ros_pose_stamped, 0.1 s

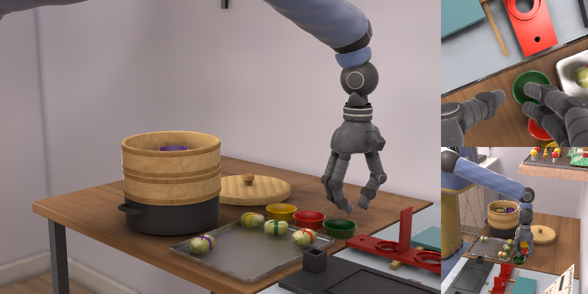R 854 -564 72, 0 0 -100, -95 30 0, 24, tips 0 -24 177, 15 22 178, -15 23 178. Base. Camera -120 -1376 471, 59 78 -22, 80 -60 -1
pose: {position: {x: 0.8539, y: -0.5638, z: 0.0722}, orientation: {x: -0.591, y: 0.807, z: 0.000, w: 0.002}}
gripper: {position: 0.0239}
thumb: {thumb_x: 0.0000, thumb_y: -0.0240, thumb_z: 0.1766}
index: {index_x: 0.0152, index_y: 0.0223, index_z: 0.1779}
middle: {middle_x: -0.0152, middle_y: 0.0226, middle_z: 0.1779}
base: {forward: 0.0000, left: 0.0000, turn_left: 0.000}

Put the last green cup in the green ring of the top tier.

pose: {position: {x: 0.8537, y: -0.5630, z: 0.0693}, orientation: {x: -0.590, y: 0.808, z: -0.002, w: 0.003}}
gripper: {position: 0.0242}
thumb: {thumb_x: 0.0000, thumb_y: -0.0244, thumb_z: 0.1766}
index: {index_x: 0.0152, index_y: 0.0216, index_z: 0.1779}
middle: {middle_x: -0.0152, middle_y: 0.0227, middle_z: 0.1778}
base: {forward: 0.0001, left: 0.0000, turn_left: 0.000}
